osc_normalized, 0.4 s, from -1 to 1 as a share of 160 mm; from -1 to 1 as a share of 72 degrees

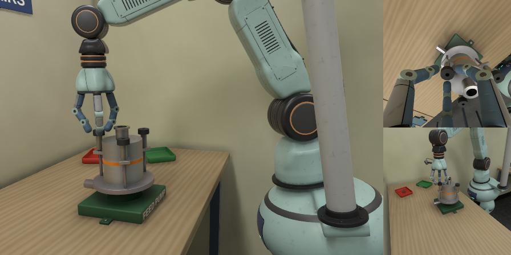R 445 150 202, 0 -1 -100, -99 -12 1, 36, tips 0 -26 147, 23 13 147, -23 13 147. Base. Camera 26 799 356, 25 -95 -20, -97 -26 0

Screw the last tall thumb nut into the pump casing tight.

[0.000, 0.001, -0.014, 0.000, 0.001, 0.046, 0.86, 0.000, 0.023, 0.000, -0.020, -0.011, -0.006, 0.019, -0.011, -0.006, 0.000, 0.000, 0.000]
